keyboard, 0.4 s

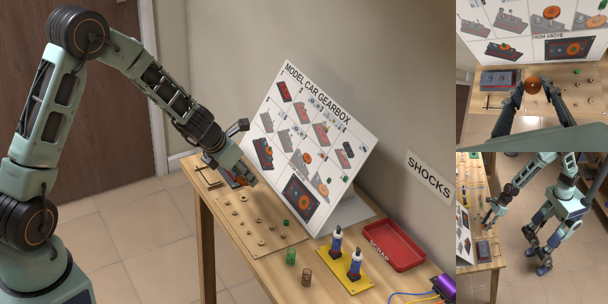R 33 1016 1184, 41 85 34, 64 0 -77, 44. Base. Camera 1104, -1 62 78, 100 1 0

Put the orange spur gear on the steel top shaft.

> a17 r4 w83 q8 x8
